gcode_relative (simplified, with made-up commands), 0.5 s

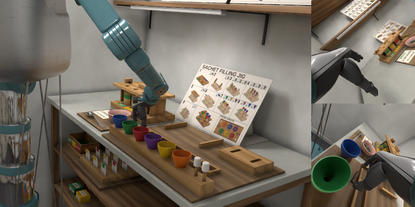R 203 -431 52, 4 -1 -100, 74 67 3, 36, tips 15 11 124, 15 82 126, 7 43 74. L 465 101 231, 27 -44 -86, -45 73 -51, 96, tips 15 12 123, 21 -106 124, 4 -106 125. Base. Camera -1029 -821 495, 93 25 -26, 28 -96 7

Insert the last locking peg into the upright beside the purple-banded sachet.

T1 G91 G1 X1.5 Y0.4 Z-24.6 A-0.3 B0.3 C0.0 S35.6
